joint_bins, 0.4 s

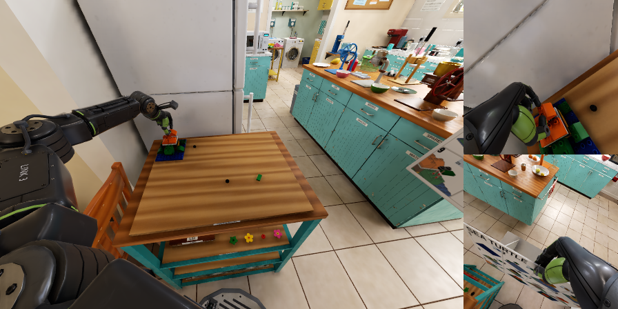R joints 133 52 -86 45 -104 113 -129, 477 -504 1290, 7 41 -91, 54 -78 -32, 0, tips 15 40 124, 21 53 126, 4 54 126, -13 52 122, -27 51 109. L joints 101 69 -108 68 79 -50 35, 570 566 942, 5 -4 -100, -88 -48 -2, 11, tips 18 -29 106, 18 -64 108, 7 -45 62, -10 -43 56, -22 -41 51. Torso joints 383. Base. Head 24 41. Camera 100 33 1360, 69 30 -66, 40 -92 0

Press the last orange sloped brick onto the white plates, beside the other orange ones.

128 128 128 128 128 128 128 1 128 128 128 128 128 128 128 128 128 128 128 128 128 128 128 122 129 128 129 126 134 131 0 128 128 128 128 128 128 128 128 128 128 128 128 128 128 128 128 128 128 128 128 128
